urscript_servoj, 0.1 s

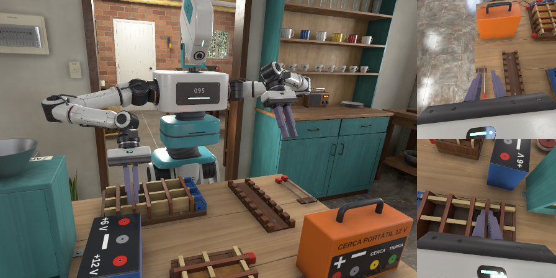R joints 46 78 -55 130 -129 71 60, 461 -338 57, 53 -5 -85, -9 -100 0, 9. L joints 101 56 -78 125 -106 91 68, 493 216 232, 57 0 -82, 0 -100 0, 27. Torso joints 348. Base. Camera 1165 -422 486, -86 40 -31, 41 91 4
servoj([0.8085, 1.3642, -0.9655, 2.2723, -2.2497, 1.2425, 1.0402]) # right
rq_move(237) # right
servoj([1.7545, 0.9722, -1.3693, 2.1856, -1.8531, 1.5820, 1.1920]) # left
rq_move(201) # left
set_torso([0.348])
set_base([0.000, 0.000, 0.0000])

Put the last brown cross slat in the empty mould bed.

servoj([0.8072, 1.3640, -0.9666, 2.2723, -2.2514, 1.2412, 1.0409]) # right
rq_move(209) # right
set_base([0.000, 0.000, 0.0003])
